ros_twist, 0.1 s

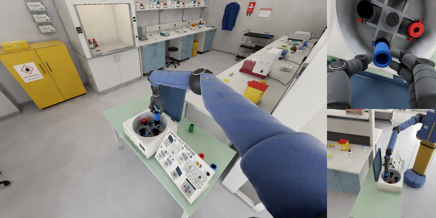R 1011 -129 247, 1 0 -100, 66 75 0, 34, tips 0 -29 176, 15 27 178, -15 28 178. Base. Head -11 40. Camera 144 -20 1025, 75 -14 -65, -19 -98 0

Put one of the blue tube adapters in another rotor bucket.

twist: {linear: {x: -0.003, y: 0.007, z: -0.056}, angular: {x: 0.00, y: 0.00, z: 0.00}}
gripper: {position: 0.019}
thumb: {thumb_x: 0.000, thumb_y: 0.000, thumb_z: 0.000}
index: {index_x: 0.000, index_y: 0.000, index_z: 0.000}
middle: {middle_x: 0.000, middle_y: 0.000, middle_z: 0.000}
cmd_vel: {linear: {x: 0.000, y: 0.000}, angular: {z: 0.00}}
head: {pan: 0.00, tilt: 0.00}
